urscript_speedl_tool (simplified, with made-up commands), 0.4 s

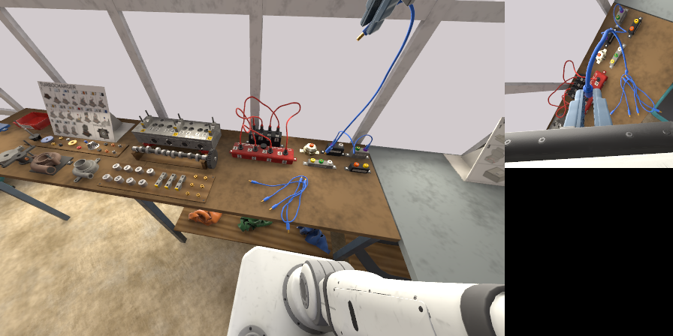R 219 62 404, 18 82 54, 43 43 -80, 11. Base. Head 10 50. Camera 672, 0 77 64, 100 0 0

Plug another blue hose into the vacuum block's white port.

speedl(in_tool([0.076, 0.051, 0.004, -0.36, 0.43, -0.98]), a=5)
rq_move(255)
set_base([0.000, 0.000, 0.000])
set_head([0.00, 0.00])
